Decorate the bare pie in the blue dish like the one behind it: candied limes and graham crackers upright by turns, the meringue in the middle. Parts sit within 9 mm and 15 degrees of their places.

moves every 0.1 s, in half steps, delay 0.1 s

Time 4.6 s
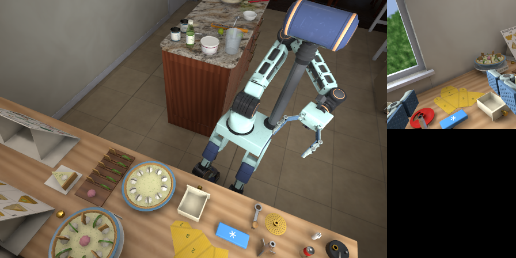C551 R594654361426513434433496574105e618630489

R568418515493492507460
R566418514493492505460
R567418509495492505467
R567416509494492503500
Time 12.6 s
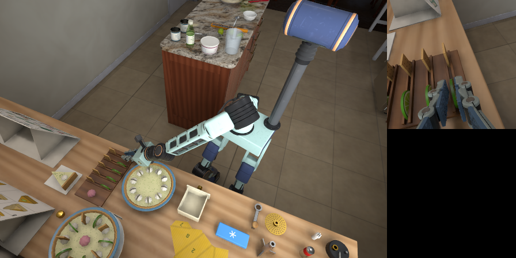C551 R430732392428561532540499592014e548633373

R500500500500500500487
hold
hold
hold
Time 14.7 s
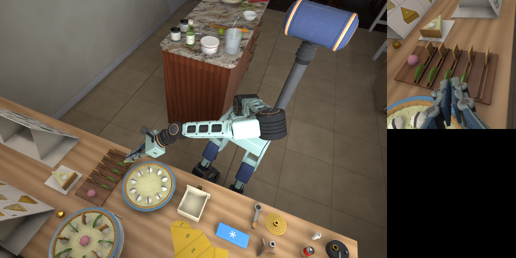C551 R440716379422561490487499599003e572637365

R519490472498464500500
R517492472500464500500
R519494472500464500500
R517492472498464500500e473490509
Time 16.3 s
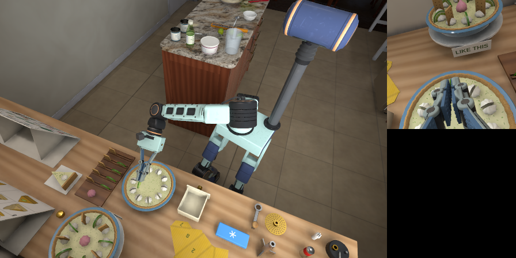C551 R456711353474561425405500532003e549634373

R516500468500464500500e462514505
R516502468500466500500e464516505
R516506468500468498500e468518502
R518508468498472498500e473520499
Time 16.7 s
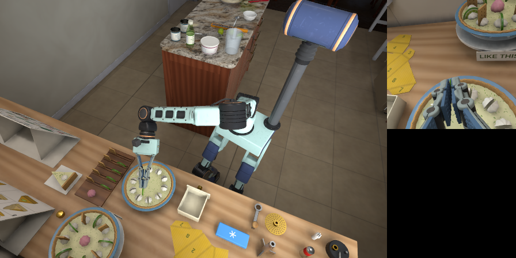C551 R460711346496562421400500505003e541637374

R515518475498480500500
R511528482500488500500
R504526489
R501520496
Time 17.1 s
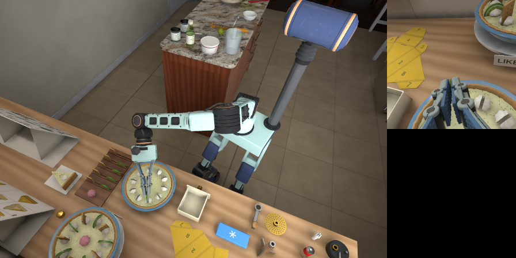C551 R463716341507561421400500491003e537641373

R500510500500500502500
hold
hold
R498504502
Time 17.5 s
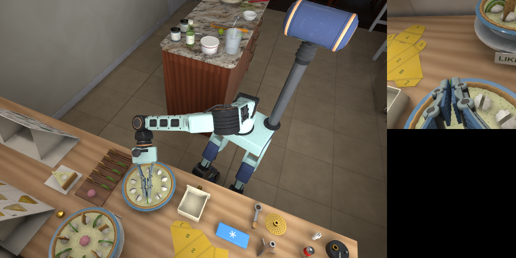C551 R463718341507561421400500491003e536642372

R498506502
R496510503
R498514502
R498520500
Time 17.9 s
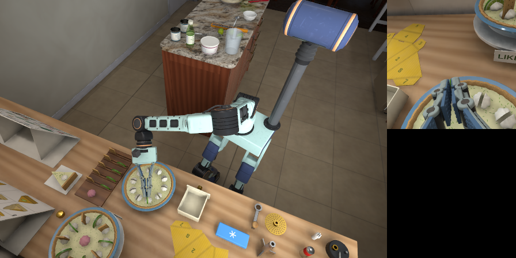C551 R462720341507561421400500491003e535643372

R500524500e492516491
R500524500e494518491
R500520500
R500514502
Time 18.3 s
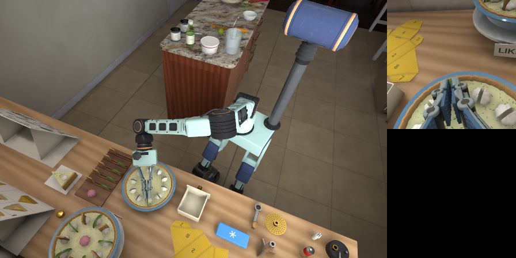C551 R462725341507561421400500491003e534646371

R500508500500500500510
R500504500500500500508
hold
hold
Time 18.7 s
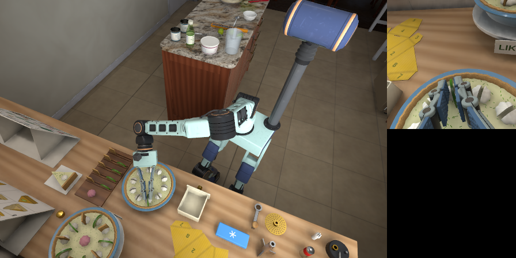C551 R462726341507561421400500491014e533647371

R500496500
R500488500
R498478502
R492472512500506500500
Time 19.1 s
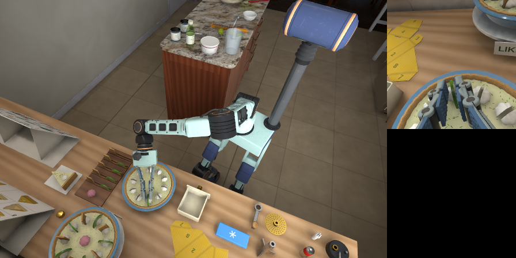C551 R462724341506561421400500491014e533646371

R485472519500512500500
R481478528500522500500e515482503
R476486533500530500500e520484500
R476492533500534500500e522484500
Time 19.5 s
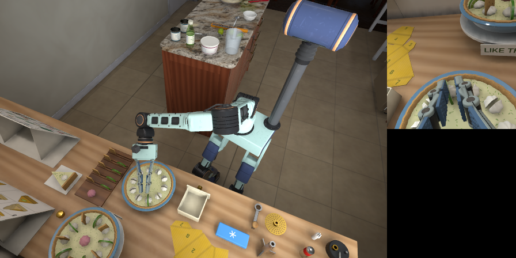C551 R458719346496561421400500504014e536642372

R474494536500536500500e526484499
R476496535500536500500e528484497
R476498535500536500500e530486496
R474500534500538500500e531490494
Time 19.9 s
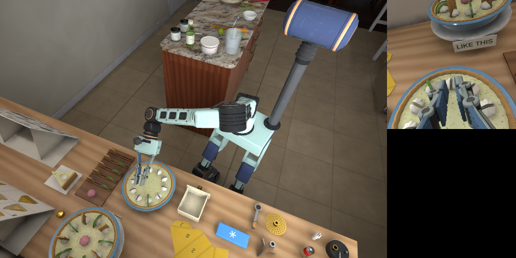C551 R453718354475561424405500531014e541638372

R474500534500538500500e531492492
R474500534502536500500e531494492
R476500533502536500500e533498490
R476502533500538500500e532500488
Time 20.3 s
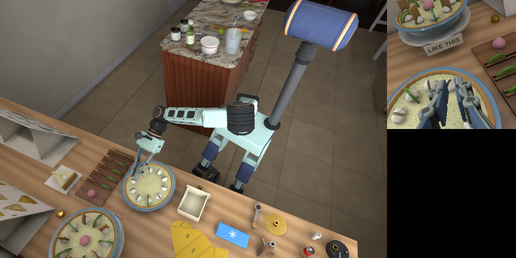C551 R447718362456561434417500556014e547637371

R474502534500538500500e532502488
R474504534500538500500e530506486
R474502532500538500500e530508486
R474502532500538502500e530510486
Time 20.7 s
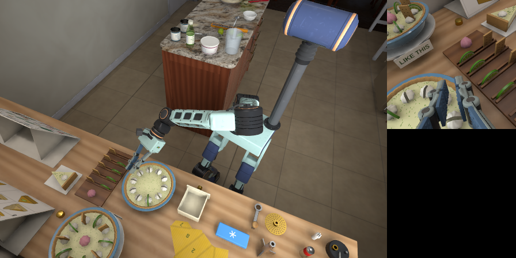C551 R442718369439561449437500577014e554637368

R474504532502536502500e526512485
R474504532502536500500e522512486
R474504532500538500500e518512488
R474504532500538500500e515510491
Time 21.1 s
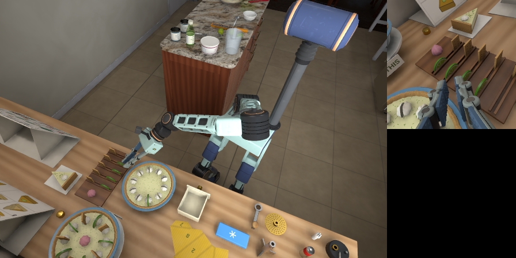C551 R436719376427561469460500592014e559639365

R473504530500538500500
R472506532500538502500
R472506532500536500500
R472506532502536500500
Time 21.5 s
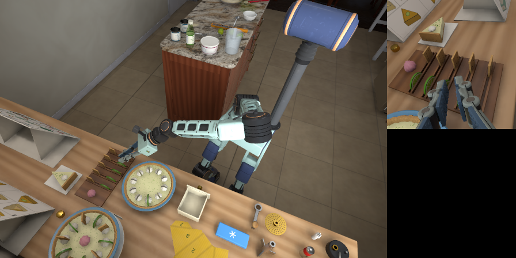C551 R430720383421560491488500599014e561641364

R472506532502538500500
R471508530500538500500
R470504532500536502500
R471500530500532502500
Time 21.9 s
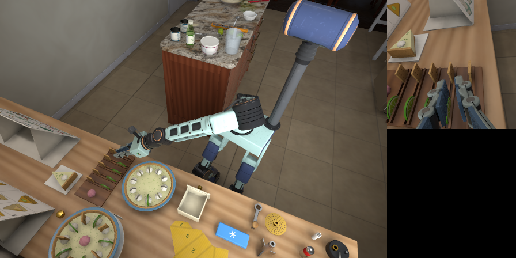C551 R423721390421560513517500599014e553633372

R473500528500530500500
R475504529500526498500
R479508527500518498514
R483506520500510500500
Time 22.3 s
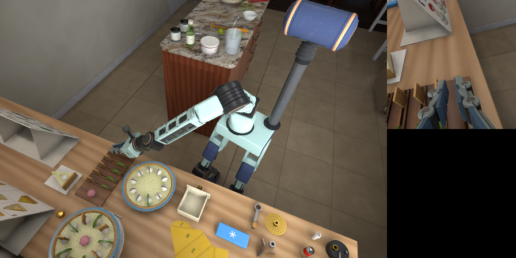C551 R417722397426560530537500593014e540627384

R487504515
hold
hold
R500500500500500500500
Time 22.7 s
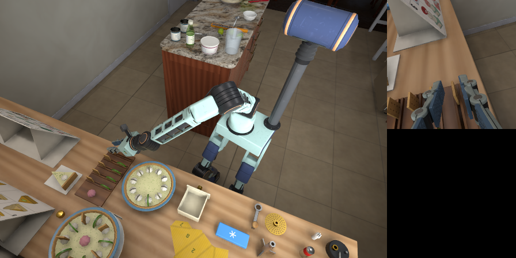C551 R415723399427560532540500592028e536628385

R500500500
R500502500500500500494
R496508501
R493516503502500502488
R491522504
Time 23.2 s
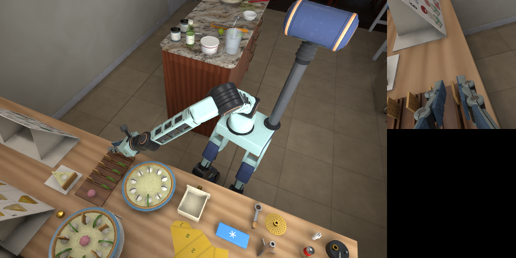C551 R414724400427560532540500592020e536629384

R494526499
R498522500
R500518500
hold
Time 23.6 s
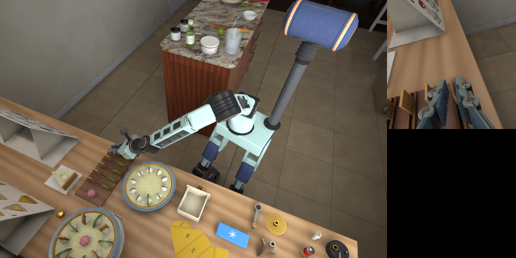C551 R413729400426559533540499592014e534633380

R500504502
R500502500
R500502500500500500486
hold
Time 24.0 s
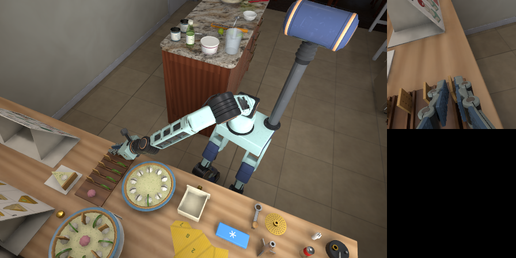C551 R413730400426559533540499592014e534635379

hold
hold
hold
hold
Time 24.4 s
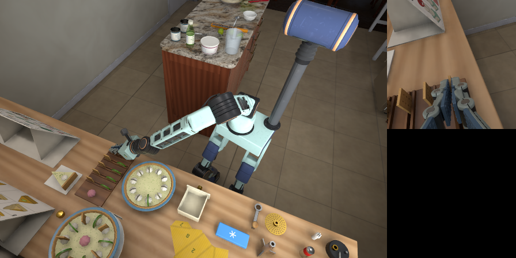C551 R413730400426559533540499592003e534635379

R500494500
R500482500
R502468498
R503454495500498500500
R511452484500490500500
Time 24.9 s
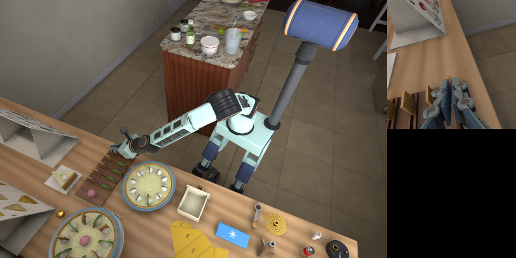C551 R414726400426559533540499592003e535632382

R524462469500478500500
R534474457500470500500
R536482454500466500500
R534490457500464498500e578534430
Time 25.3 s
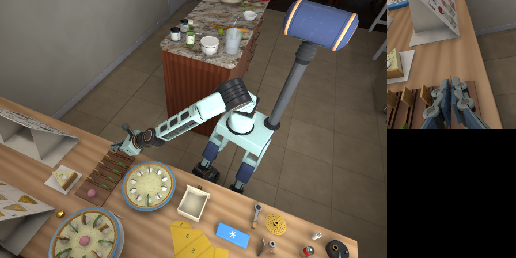C551 R418718393422559521526500597003e543624385

R536492454500462498500e580562411
R537488452500462500500e567558428
R533486451500462502500e545536459
R530490453500464502500e528520478
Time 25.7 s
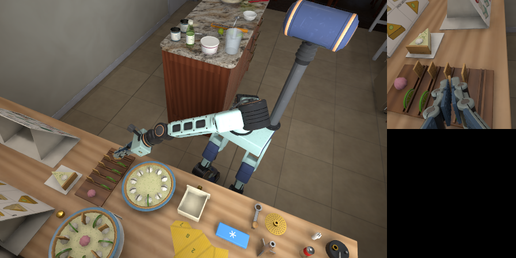C551 R427715383420560498497500600003e559634370

R532492453498462502500
R534494455498462500500
R534494455500462500500
R532496453500462500500
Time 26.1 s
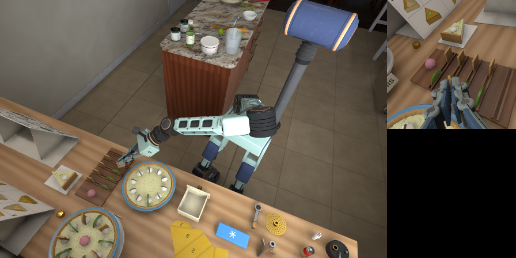C551 R434713373423559476469500595003e564636367

R532498453500462498500
R532498453500462498500e483492509
R532496453498462500500e483494507
R531498451500460500500e478494510
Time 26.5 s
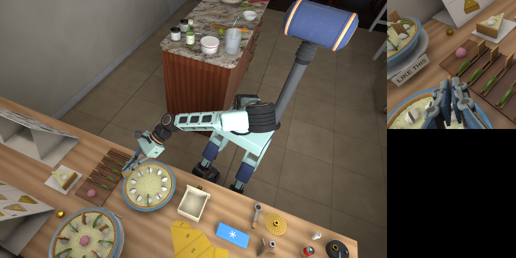C551 R441713362434560455444500583003e563634369

R531500451500462498500e476494511
R532502453500464498500e477496509
R530500453500466500500e479500506
R526506458498472500500e484504501
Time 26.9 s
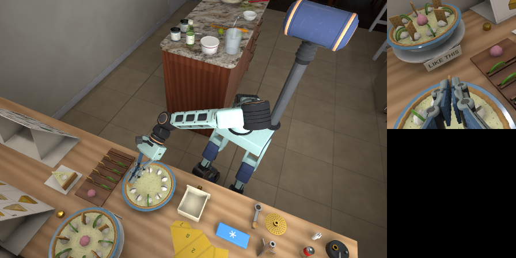C551 R448713352449560438423500563003e559633371

R522516465498484500500
R516520477500492500500
R508520490
R502514500
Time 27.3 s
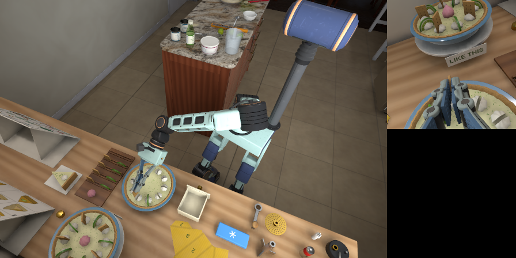C551 R453715344459560431414500551003e557634370

R498506502
hold
R500500500
hold
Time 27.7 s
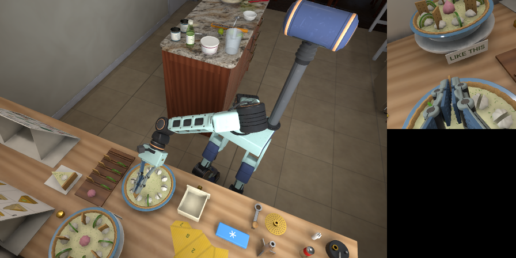C551 R453717344459560431414500551003e556635369

R500504500
R502510500
R502514500
R502518500
R500520500
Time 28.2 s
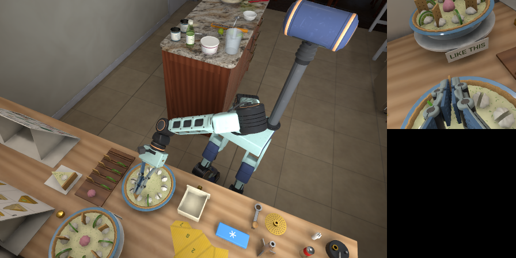C551 R453719344459560431414500551003e556636369

R500520498e496516489
R500514498
R500508500
R500502502500500500510
